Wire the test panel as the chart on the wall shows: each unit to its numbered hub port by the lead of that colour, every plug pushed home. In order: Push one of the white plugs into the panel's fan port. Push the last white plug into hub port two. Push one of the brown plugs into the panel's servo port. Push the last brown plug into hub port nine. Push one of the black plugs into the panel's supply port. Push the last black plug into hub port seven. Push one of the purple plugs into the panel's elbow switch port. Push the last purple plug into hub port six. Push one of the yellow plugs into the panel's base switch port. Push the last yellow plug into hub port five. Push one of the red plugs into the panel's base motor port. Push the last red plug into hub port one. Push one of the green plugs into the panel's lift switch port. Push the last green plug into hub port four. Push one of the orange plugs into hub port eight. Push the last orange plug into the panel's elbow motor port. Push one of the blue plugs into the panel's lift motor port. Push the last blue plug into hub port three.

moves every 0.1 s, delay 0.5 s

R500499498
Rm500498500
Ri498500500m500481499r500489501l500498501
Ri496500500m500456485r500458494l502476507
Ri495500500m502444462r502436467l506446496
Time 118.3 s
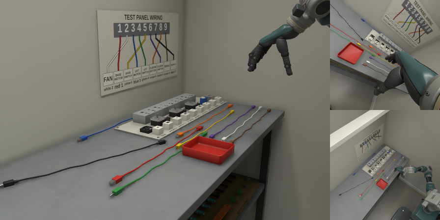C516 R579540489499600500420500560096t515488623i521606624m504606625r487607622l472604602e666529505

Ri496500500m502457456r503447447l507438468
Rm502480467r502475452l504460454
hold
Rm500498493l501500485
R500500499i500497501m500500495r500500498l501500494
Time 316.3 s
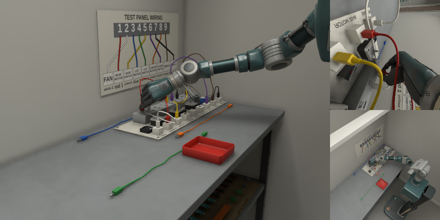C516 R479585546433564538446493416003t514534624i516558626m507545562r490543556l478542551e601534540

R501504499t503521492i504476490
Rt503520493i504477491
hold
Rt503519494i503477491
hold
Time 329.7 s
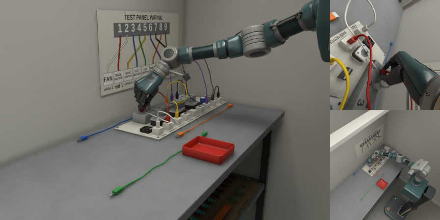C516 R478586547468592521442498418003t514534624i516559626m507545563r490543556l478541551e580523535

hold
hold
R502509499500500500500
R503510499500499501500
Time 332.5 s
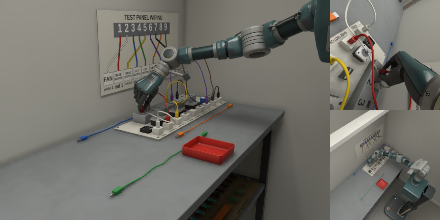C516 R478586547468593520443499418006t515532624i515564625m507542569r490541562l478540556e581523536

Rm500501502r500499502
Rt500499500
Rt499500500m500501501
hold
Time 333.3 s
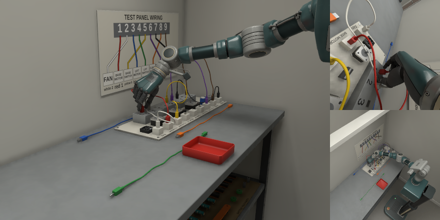C516 R478586547468593520443498418015t515525624i515567625m506543574r490540567l479540560e581523536

R513464490t501505499i500496499l500500499
R516455488500501499500t501508498i501492498m500500497r500500497l501500498e522480520
R519447486500503499500t501512497i502488497e524474521
R522444483500506499500m500500497r500500497l501501497e527473520
R525444480500511499500t499493502i499507502m500500502r500500502l500500502e528472518
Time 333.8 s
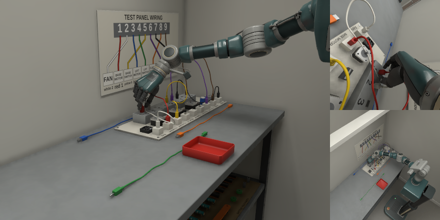C516 R479582546468593520443499418013t515527624i515566625m506543574r490540566l478539559e585521539

R528445479500516499500r500500502l500500502
R530446478499521499500l500499502
R531450477498524499500m500500502r500501501l500500501
R532462476498526499500
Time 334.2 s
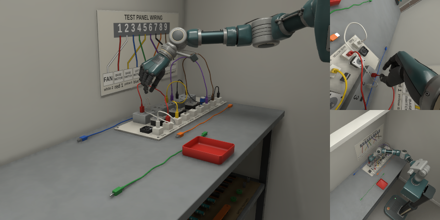C516 R487562541470593522440499420000t516536622i516557623m507543571r490540564l479539557e596511549

R532478475499528498500
R531502477499530498500
R528525479498530499500
R525544481498528500500
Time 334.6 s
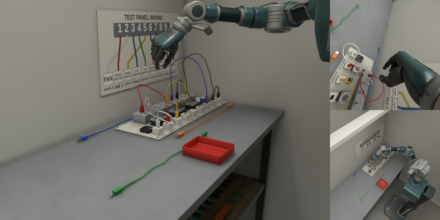C516 R500538533477593529421500438012t515528624i515565625m507543573r490540565l479539559e608499555

R523555483499526500500
R522558484499525499500e492529493
R521558484499524500500e490531490
R521557485500524500500e491535488
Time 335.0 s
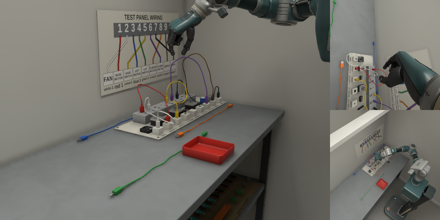C516 R514533524492594534403500477013t515527624i515566625m507543575r490540566l479539559e611499555

R520555486499523500500e492536485
R516547488499520500500e493532485
R512538491500516500500e495526487
R506527495500511500500e496518490
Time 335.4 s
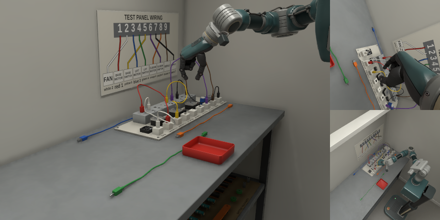C516 R524557517505595532401500516013t515527624i515566625m507543575r490540566l479539559e608512552

R502518497500507500500e497510493
R501509499500504500500
R500502499
hold
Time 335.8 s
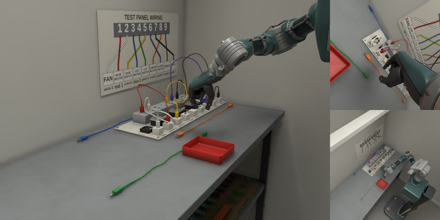C516 R532579512515595527411500546013t515527624i515566625m507543575r490540566l479539559e605526546

hold
hold
R500500498501500500500
R500503498504500498500
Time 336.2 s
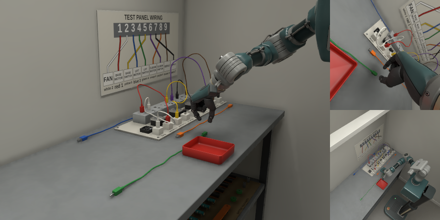C516 R534586511517595525417501555013t515527624i515566625m507543575r490540566l479539559e605529544

R500508498507500495500
R499513498512500493500
R499517497515499491500
R499520497515499490500
R499521498514500491500
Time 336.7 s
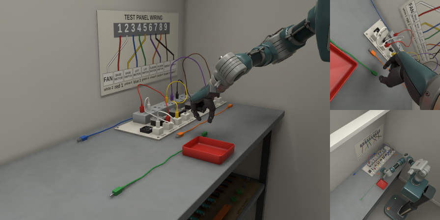C516 R533587511518594527416500555013t515527624i515566625m507543575r490540566l479539559e603529543

R500518498509500495500e485507488
R500514499
R500508499501500500500
hold
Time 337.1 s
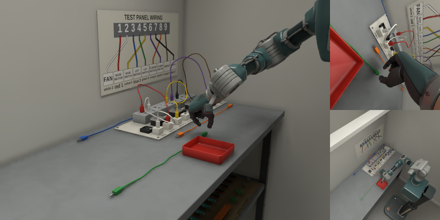C516 R533594511530584545416500554013t515527624i515566625m507543575r490540566l479539559e594534537

hold
Rt501500500
R501500499t501503500i500498500
R501499500t501505500i501496500
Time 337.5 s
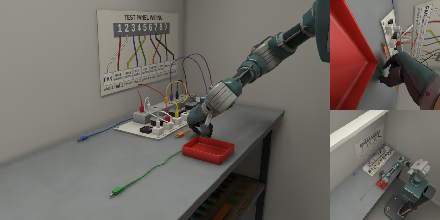C516 R533600512534579552416500555013t514527624i515566625m507543575r490540566l479539559e590536533

R501499501
Rt500504500i500495500
Rt500504500i500496500
Rt500504500i500495500
Rt500504500i501495500
Rt500504500i501495500
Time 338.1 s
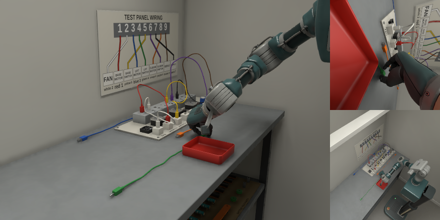C516 R533600512534579552416500555007t515531624i516563625m507543575r490540566l479539559e590536533

Rt500503499i500496499m500500499
Rt501507497i501492497m500500497r500500498l500500498
R501499499t501512496i502488495r500500497
R500495499t501509497i502492497m500500497l501500497
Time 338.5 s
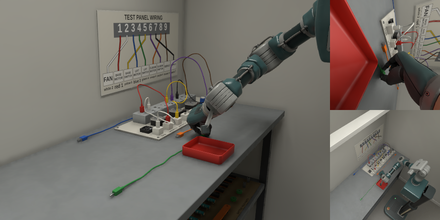C516 R533600512534579552416500555002t515534624i516559626m507543575r490540566l479539559e590536533

R500491499t501505499i501496499m500500497r500500497
R500492499m500500497r500500497l501501498
Rm500500497l500500498
Ri500495498m500500497r500501497l500500498
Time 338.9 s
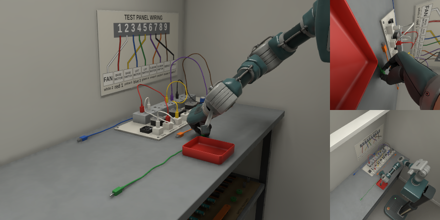C516 R534600512534579552416500555000t515535624i516558625m507544572r490540564l478540558e590536533

hold
hold
Rm500500499l500501499
R500496499t501509497i502491497r499501499
